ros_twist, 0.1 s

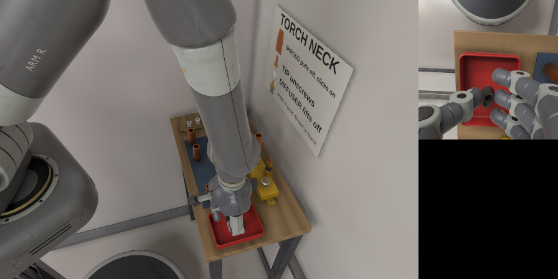R 392 -222 938, 0 1 -100, 49 87 0, 13, tips 0 -18 175, 30 13 177, 0 18 178, -30 15 177. Base. Camera 126 -442 1611, 47 50 -73, 71 -71 -3

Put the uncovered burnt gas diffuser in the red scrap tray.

twist: {linear: {x: -0.011, y: -0.002, z: -0.043}, angular: {x: 0.00, y: 0.00, z: 0.00}}
gripper: {position: 0.000}
thumb: {thumb_x: 0.000, thumb_y: 0.000, thumb_z: 0.000}
index: {index_x: 0.000, index_y: 0.000, index_z: 0.000}
middle: {middle_x: 0.000, middle_y: 0.000, middle_z: 0.000}
ring: {ring_x: 0.000, ring_y: 0.000, ring_z: 0.000}
cmd_vel: {linear: {x: 0.000, y: 0.000}, angular: {z: 0.00}}
